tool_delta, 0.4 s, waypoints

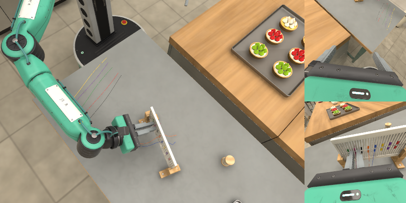R 46 728 212, 85 39 36, 38 0 -92, 8. L 134 693 756, -17 65 -74, -98 -4 19, 110. Camera 828, 6 92 39, 100 -7 0

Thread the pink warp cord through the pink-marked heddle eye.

R509499489500490500512 L500500500500500500500
